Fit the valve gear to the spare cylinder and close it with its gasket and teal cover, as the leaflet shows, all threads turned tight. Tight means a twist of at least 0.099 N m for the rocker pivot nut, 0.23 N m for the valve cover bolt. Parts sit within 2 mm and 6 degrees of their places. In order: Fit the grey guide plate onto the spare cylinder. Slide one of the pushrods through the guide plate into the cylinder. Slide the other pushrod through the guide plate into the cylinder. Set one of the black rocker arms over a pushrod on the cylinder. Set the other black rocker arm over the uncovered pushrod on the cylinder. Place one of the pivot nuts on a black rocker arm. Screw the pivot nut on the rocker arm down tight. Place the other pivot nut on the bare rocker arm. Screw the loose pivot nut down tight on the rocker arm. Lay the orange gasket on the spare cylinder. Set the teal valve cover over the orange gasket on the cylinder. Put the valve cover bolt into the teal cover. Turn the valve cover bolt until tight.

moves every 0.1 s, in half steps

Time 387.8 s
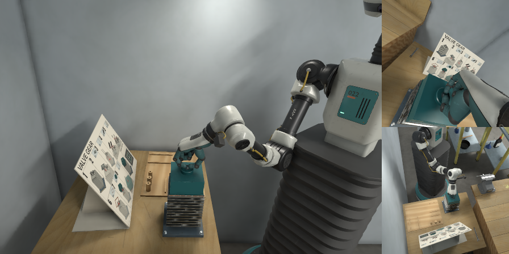C525 R507614414495600500402495518000t516537606i519557609m507545563r489543556l478542551e592611441

R502498499502514499500
R502498499502512499500
R502498499500512500500
R502498499500512500500
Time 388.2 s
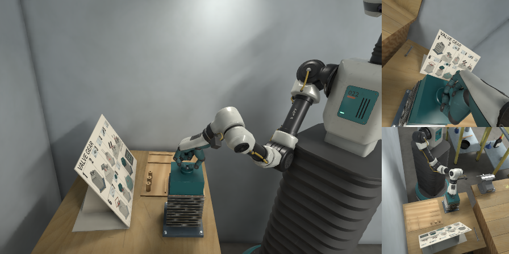C525 R507614414495600501404495527000t516537606i519557609m507545563r489543556l478542551e592610439

R502498499500512500500
R502496499500498500500
hold
hold
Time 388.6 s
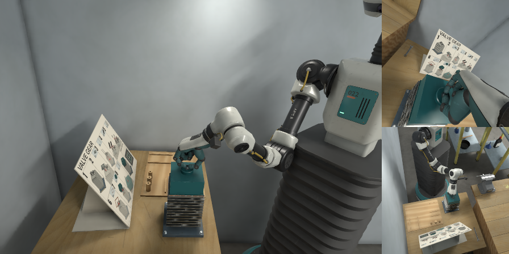C525 R507614414495600501404495527000t516536606i519556609m507545563r489543556l478542551e592610438

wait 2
Rt504521485i505478483
Rt501505497i501494497
Rt500499500i500501500
Rt500496500i500504500
Rt500494500i499507500m500500501r500500501l500500501
Rt501492501i499508499m500499505r500500503l501498503
Rt501496500i499505499m500498507r500499503l501497504
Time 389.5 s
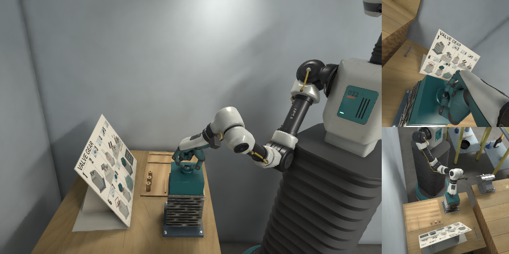C525 R507614414495600501404495527008t516530607i518563608m507544564r490542557l478541552e592610438

Rt501499500i500501500m500499507r500498506l500499504
Rm500500506l500500503
Rt500501500i500499500r500500504l500500503
Rm499501503r500500502
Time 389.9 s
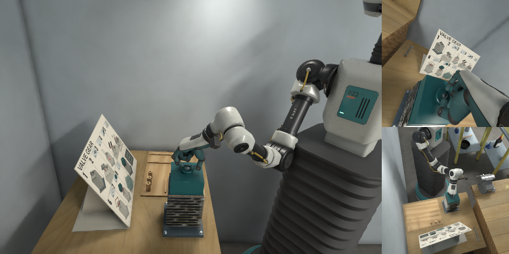C525 R507614414495600501404495527009t517529607i518564608m507543573r490541564l478540558e592610438

Rr500500502
Rm500500501l501500501
R504496500500496500500r500500502l501500501
R504496499500482500500
R502494499500470500500
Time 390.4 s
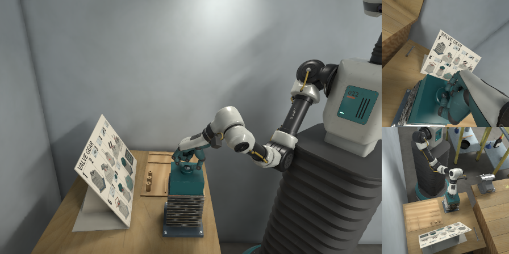C525 R507614414496600501402496521009t517530607i518564608m506543574r490541566l479539559e592611439

R502494499501466502500
R503494501500464500500
R503494501500464500500
R502494499498464501500
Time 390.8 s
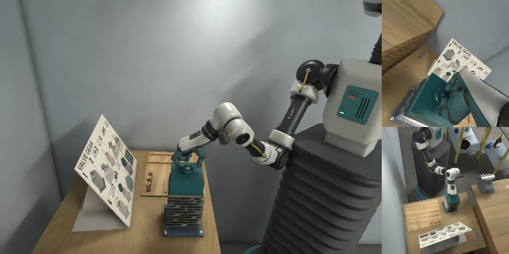C525 R507613414495600500400495496009t517530607i518564608m506543574r490541566l479539559e591612445

R504496499498462501500
R504496499500462500500
R502494499500464500500
R502494499500464500500
